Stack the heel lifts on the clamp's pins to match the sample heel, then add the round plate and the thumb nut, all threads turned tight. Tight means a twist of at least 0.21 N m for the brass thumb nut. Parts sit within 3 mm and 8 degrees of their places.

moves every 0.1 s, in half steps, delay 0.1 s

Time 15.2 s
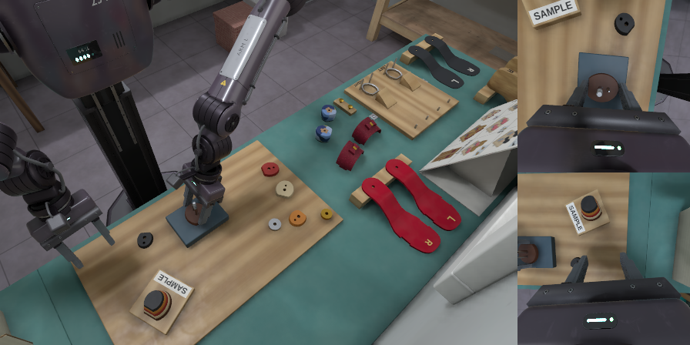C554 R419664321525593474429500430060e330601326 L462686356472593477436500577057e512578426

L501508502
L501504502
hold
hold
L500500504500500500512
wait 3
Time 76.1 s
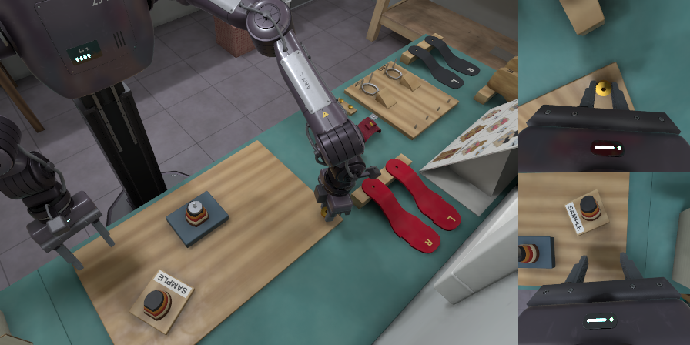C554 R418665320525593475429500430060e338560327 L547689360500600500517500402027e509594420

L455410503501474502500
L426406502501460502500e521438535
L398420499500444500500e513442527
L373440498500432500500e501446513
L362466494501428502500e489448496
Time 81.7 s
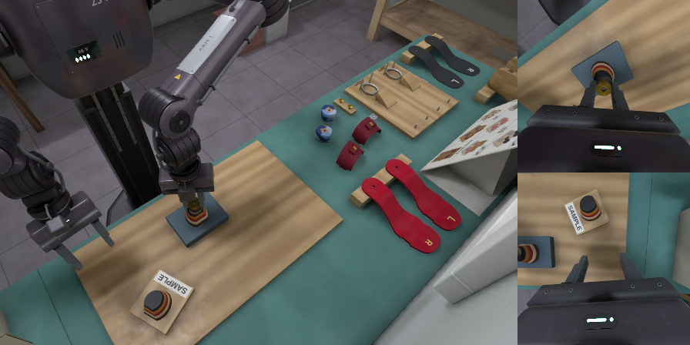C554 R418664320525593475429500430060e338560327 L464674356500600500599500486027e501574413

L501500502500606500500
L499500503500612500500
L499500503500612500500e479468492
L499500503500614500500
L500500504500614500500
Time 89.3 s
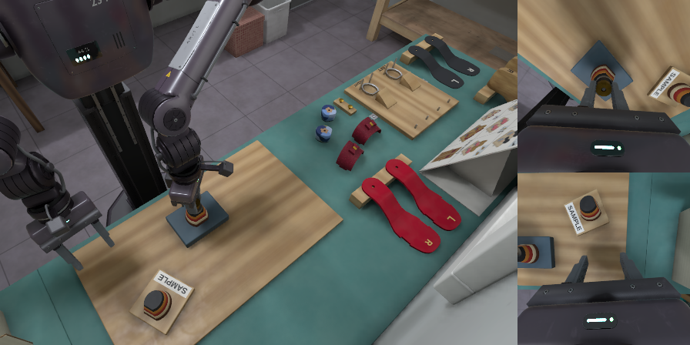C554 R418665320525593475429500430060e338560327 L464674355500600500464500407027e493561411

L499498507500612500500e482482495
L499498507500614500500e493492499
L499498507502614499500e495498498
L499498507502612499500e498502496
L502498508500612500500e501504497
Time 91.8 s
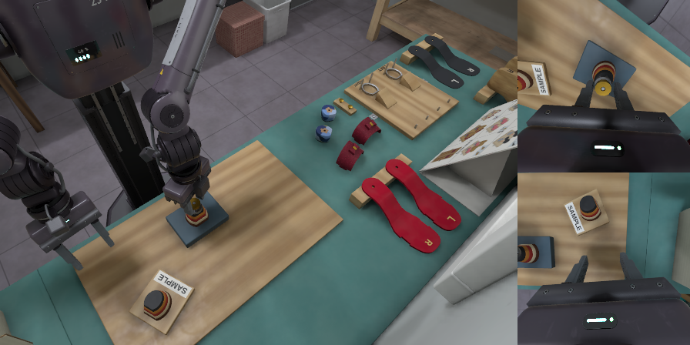C554 R418664320525593475429500430060e338560327 L464674356500600500533500594038e489557410

L499500503500392500500
L499498503500388500500
L500498504500388500500
L500498504499388498500
L499500503499388498500
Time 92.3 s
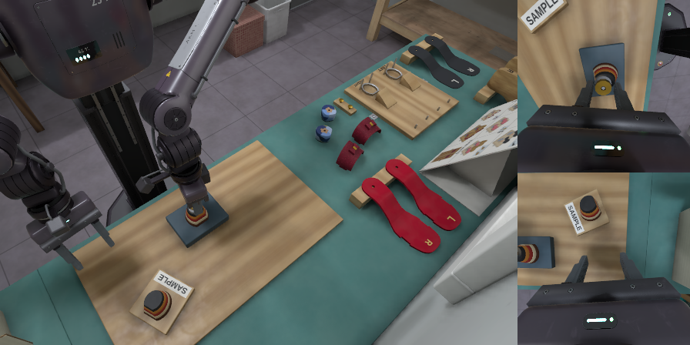C554 R418664320525593475429500430060e338560327 L464674356500600500436499577038e496566411

L499500503498386501500
L502500504498386501500e515530504
L502498504500388500500
L499498503500388500500
L499500503500388500500
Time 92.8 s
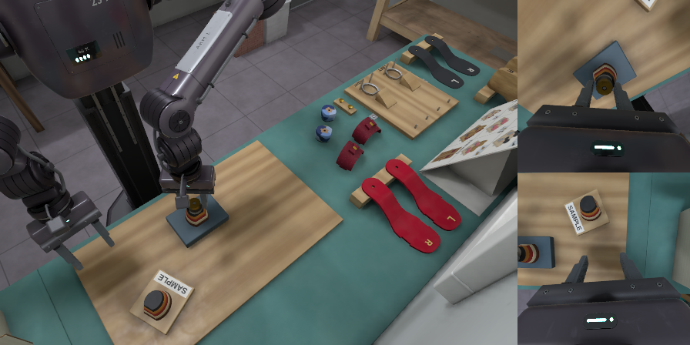C554 R418664320525593475429500430060e338560327 L464674356500600500402500481038e501575413

L499500503500386500500e507526501
L499498503500386500500e499504498
L499498503500388500500e496494497
L499498503500388500500e496500495
L499498503500386500500e499504498
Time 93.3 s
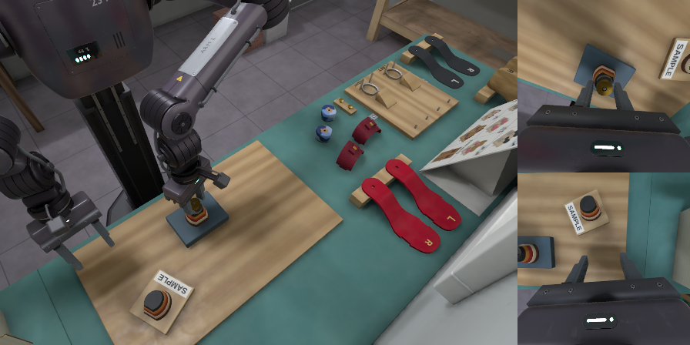C554 R418664320525593475429500430060e338560327 L464674356500600500470500405038e502577413

L501498502500386500500e496502495
L502500504500388500500e496496497
L501500502500388500500e499502498
L499498503500388500500e496502495
L500498504500388500500e499506498
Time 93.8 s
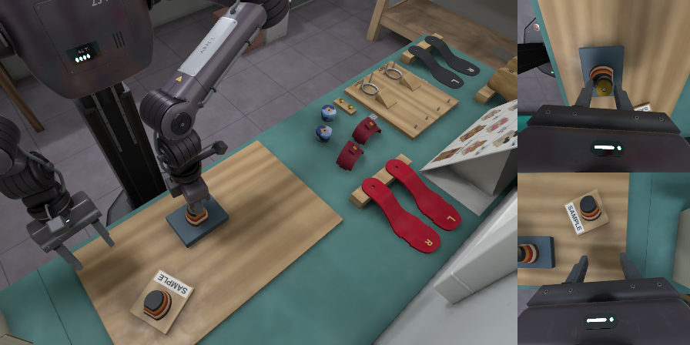C554 R418664320525593475429500430060e338560327 L464674356500600500569500428038e502577413

L500498504500390500500e496498497
L502500504500396500500
L501498502500416500500e502512499
L500498504500440500462
L500498504500468500500
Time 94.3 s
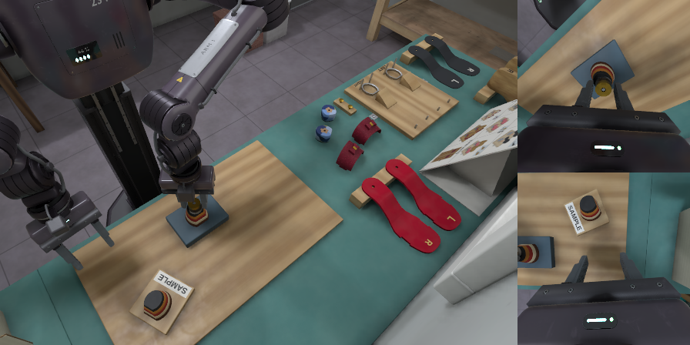C554 R418664320525593475429500430060e338560327 L464674356500600500599500511038e502579413

L499500503500490500500
hold
hold
hold
hold
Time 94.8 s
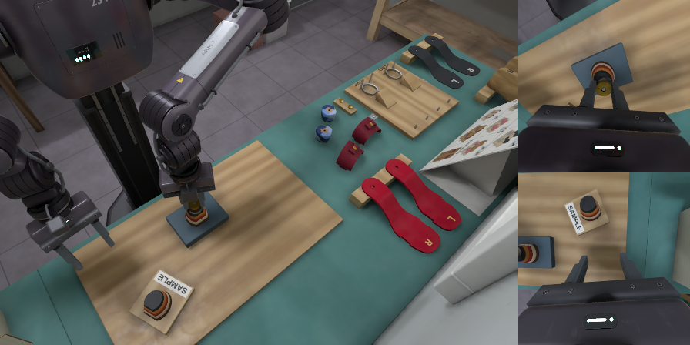C554 R418664320525593475429500430060e338560327 L464674356500600501598500520027e502579413

hold
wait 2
L502498504500522500500
L502498504500548500500
L502498504500574500500e491478495
L502498504500596500500
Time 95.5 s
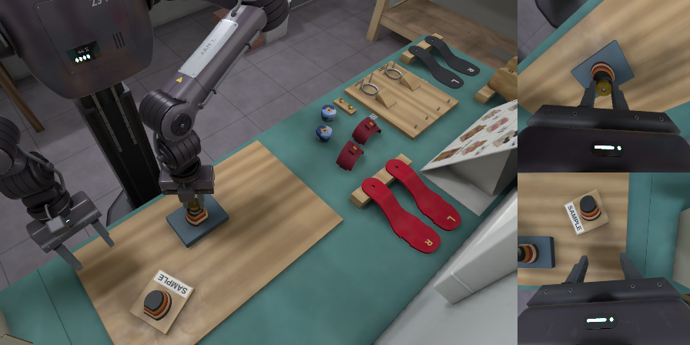C554 R418664320525593475429500430060e338560327 L464674356500600500599500486027e501577413

L501498502500606500500
L499498503500610500500e483470492
L499498503500614500500
L499498503500614500500
L500498504500614500500e480468494
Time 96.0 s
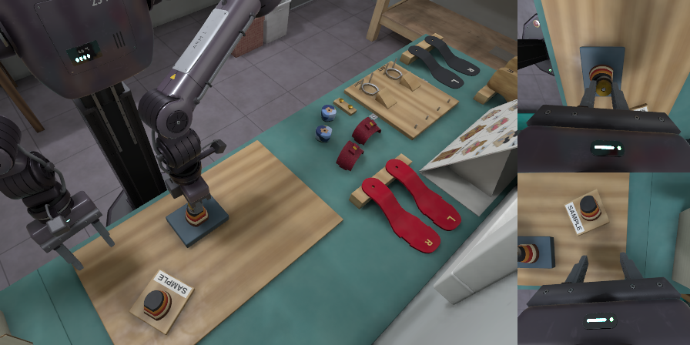C554 R418664320525593475429500430060e338560327 L464674356500600500528500404027e498569412

L500498504500612500500
L498498505500612500500
L498498505500614500500e474468492
L498498505500614500500
L499498507500612500500e482484495
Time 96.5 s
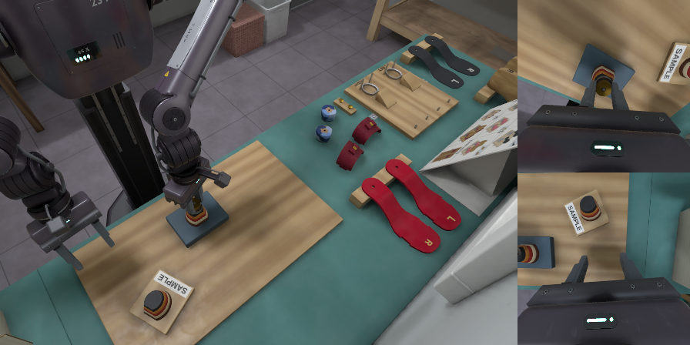C554 R418664320525593475429500430060e338560327 L464675355500600500437500423027e492559410

L499498507500612500500e496502497
L499498507500614500500e501504497
L501498506500614500500e498502496
L501498506500614500500e498506496
L502498508500612500500e502506499
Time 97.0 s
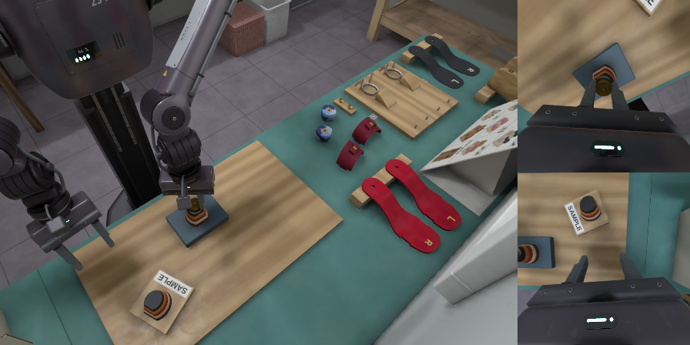C554 R418665320525593475429500430060e338560327 L464675355500600500402500519027e491559410

L502498508500612500500e496502497
L502498508502614499500e498502496
L503498507502614499500e500506496
L503498507500612500500e496502495
L503498505500612500500e496502497
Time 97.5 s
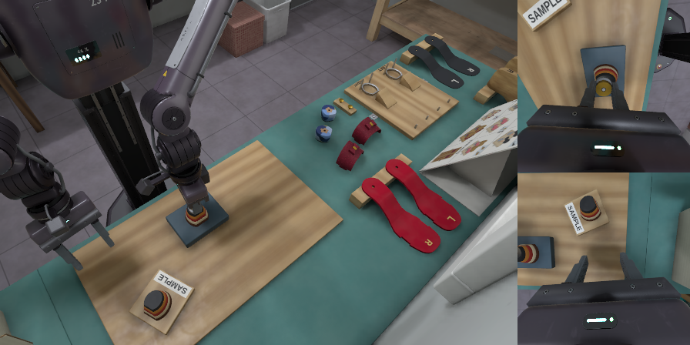C554 R418665320525593475429500430060e338560327 L463675356499600500480500598027e491559410

L503498505499610498500
L503498505499604498500
L504498505499584498500
L504498505499560498511
L504498505499530498500
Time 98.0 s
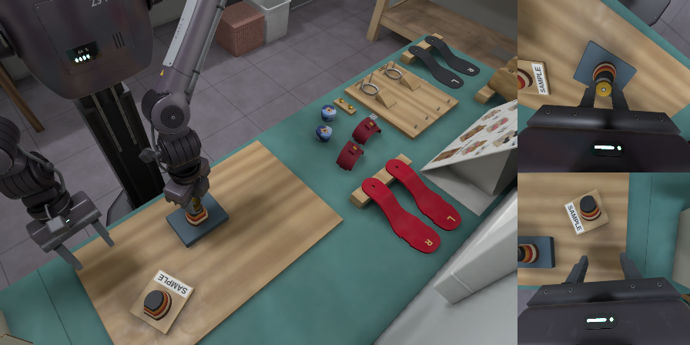C554 R418664320525593475429500430060e338560327 L464675356499600500552500585027e486554410

L504498503500508500500
L502498504
L499498503500496500500
L499498503499478498500
L499500503499454498500
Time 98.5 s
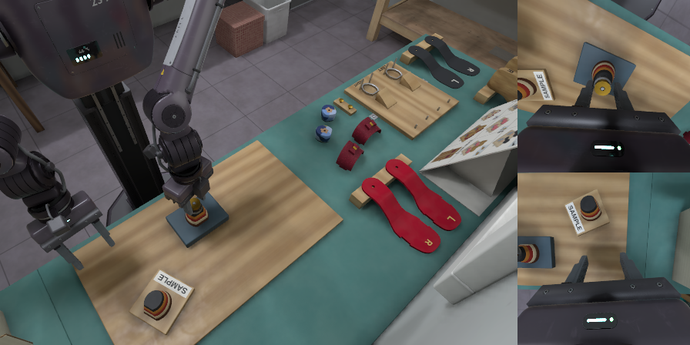C554 R418664320525593475429500430060e338560327 L464674356500600500549500587038e487555410

L499500503500426500500
L501498502500404500500
L502498504500392500500
L502500504500388500500
L500500504500388500500
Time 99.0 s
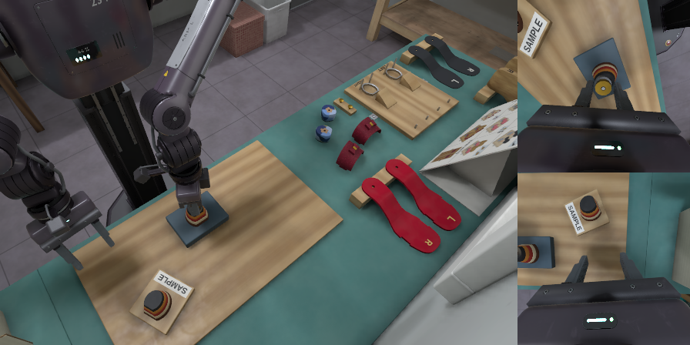C554 R418664320525593475429500430060e338560327 L464675356500600500463499593038e494562411

L499498503500388500500
L499498503499388498500
L499500503499388498500
L500500504498386501500e514532502
L502500504498386501500
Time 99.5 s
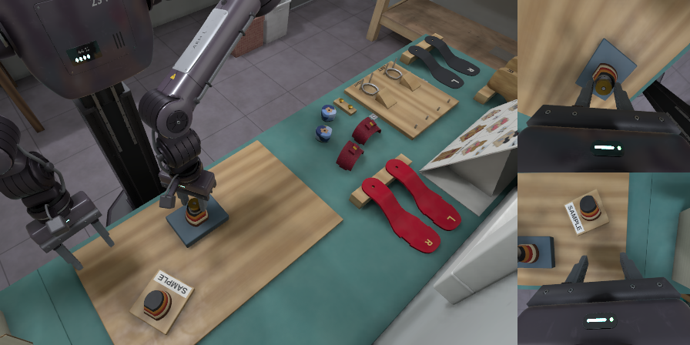C554 R418664320525593475429500430060e338560327 L464675356500600500400500502038e500571412

L501498502500388500500
L499498503500388500500
L499498503500386500500e504526498
L499500503500386500500e499504498
L499498503500388500500e496496497
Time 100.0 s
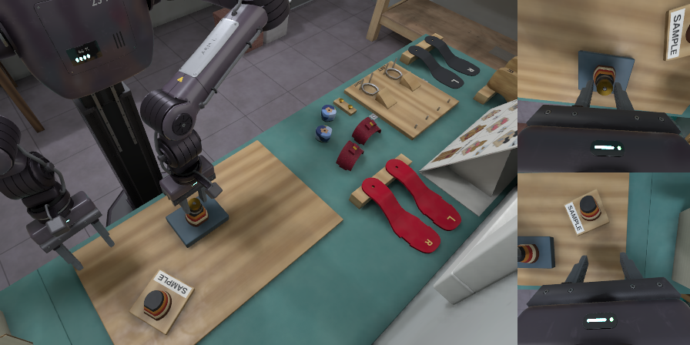C554 R418664320525593475429500430060e338560327 L464675356500600500451500413038e502577413

L499498503500388500500e496500495
L499498503500388500500e496500495
L502500504500388500500e496502495
L502500504500386500500e499506498
L502498504500386500500e499504498
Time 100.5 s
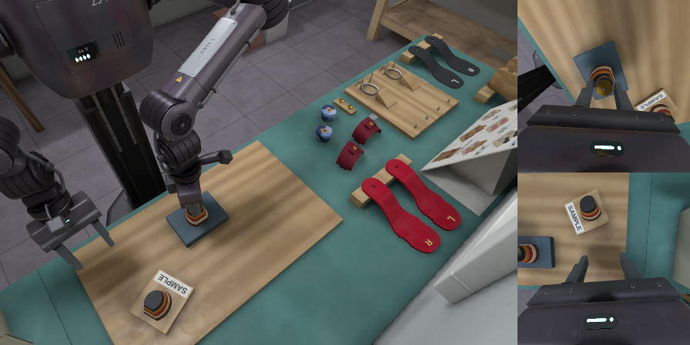C554 R418665320525593475429500430060e338560327 L464675356500600500553500415038e502577413

L499498503500388500500e496496497
L499498503500388500500e496502495
L499498503500390500500e499504498
L502498504500396500500e499504498
L502500504500416500500
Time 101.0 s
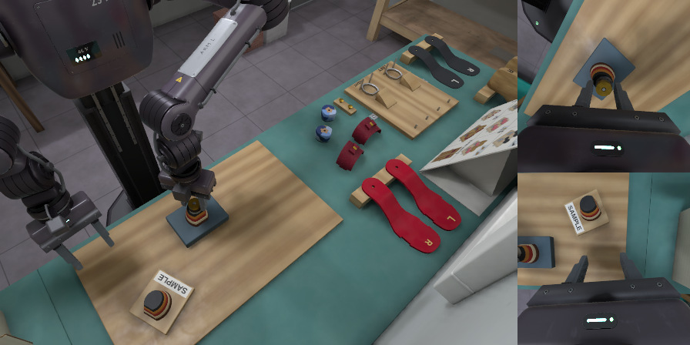C554 R418664320525593475429500430060e338560327 L464675356500600500600500491038e502577413

L499500503500440500462
L499500503500468500500
L501498502
hold
L502498504
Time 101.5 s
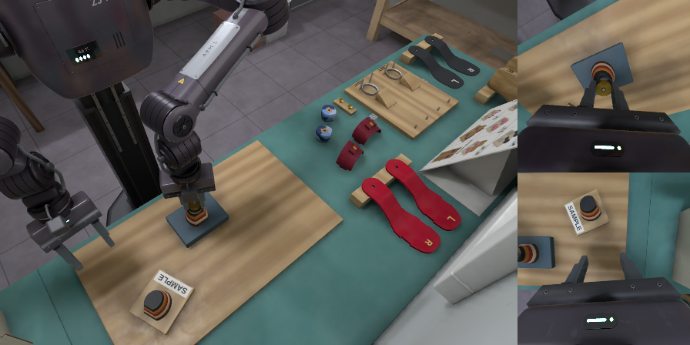C554 R418664320525593475429500430060e338560327 L464675356500600501598500520027e502580413

hold
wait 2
L502498504499522498500
L502498504500548500500e490482493
L502498504500574500500
L502498504500596500500
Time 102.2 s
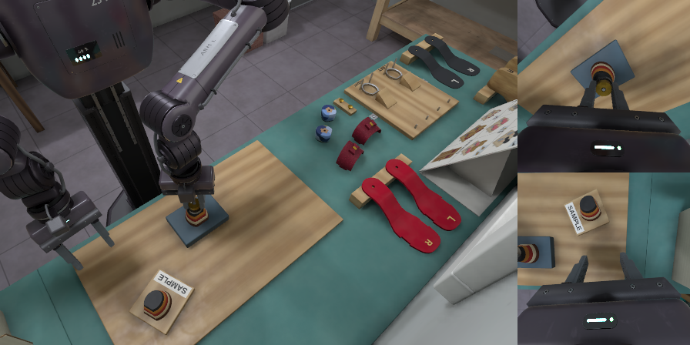C554 R418664320525593475429500430060e338560327 L464675356500600501597500477027e501577413

L500498504500608500500
L500498504500612500500e484468494
L500498504500614500500
L500498504500612500500e481466493
L500498504500612500500
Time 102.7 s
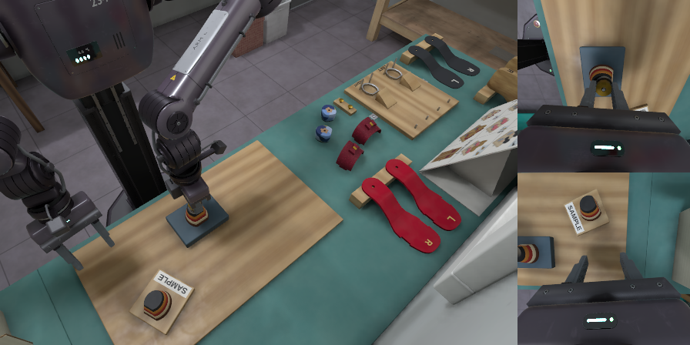C554 R418664320525593475429500430060e338560327 L464675356500600500528500404027e498568411

L500498504500614500500
L500498504500614500500e475468494
L500498504500612500500
L500498504500614500500
L501498506500614500500e488484497
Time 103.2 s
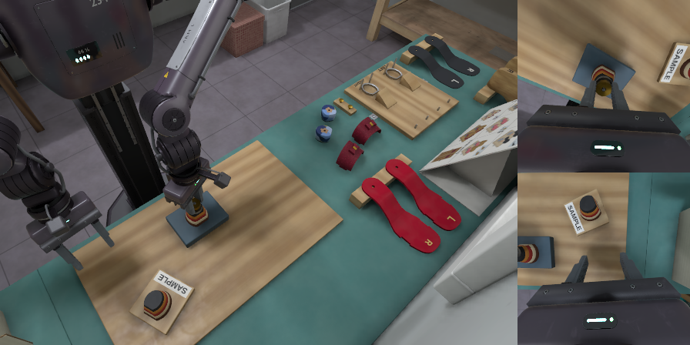C554 R418664320525593475429500430060e338560327 L464675355500600500429500430027e492560410

L501498506500612500500e497498499
L501498506500612500500e499500498
L501498506500614500500e496500497
L501498506500614500500e499504498
L501498506500612500500e502504499
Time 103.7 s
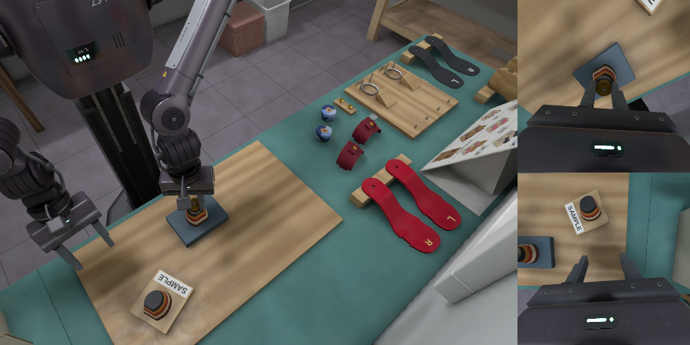C554 R418665320525593475429500430060e338560327 L464675355500600500402500519027e491559410

L501498506500612500500e499500498
L501498506500614500500e498502496
L503498505500614500500e501506497
L503498505500612500500e496502497
L503498505500612500500e496502497
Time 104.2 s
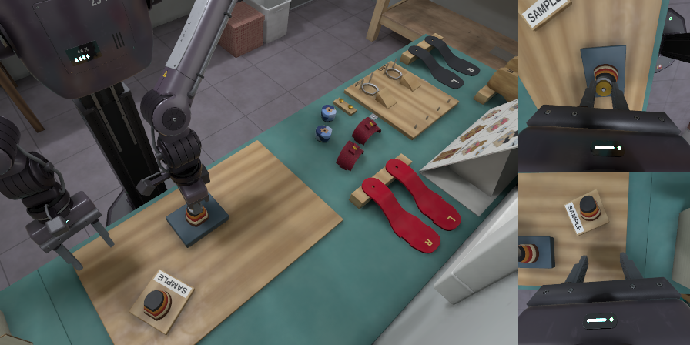C554 R418665320525593475429500430060e338560327 L464675356499600500480500598027e491559410

L503498505500610500500
L503498505500604500500
L503498505499584498500
L503498505499560498511
L502498504500532500500
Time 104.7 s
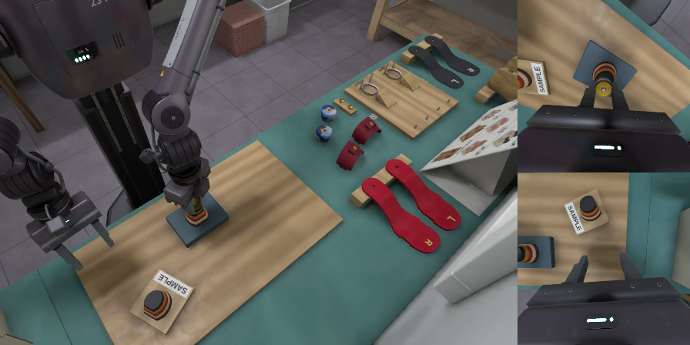C554 R418664320525593475429500430060e338560327 L464675356499600500551500586027e486554409

hold
hold
hold
hold
L499498503500496500500
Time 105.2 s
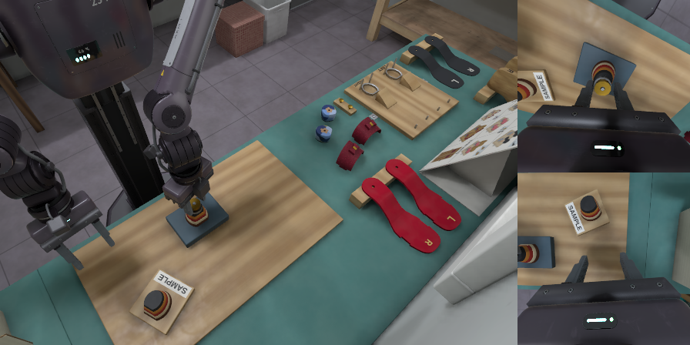C554 R418665320525593475429500430060e338560327 L464675356499600500555500584038e486554409

L499498503500478500500
L500498504500454500500
L502500504500426500500
L502500504500404500500
L501498502499394498500
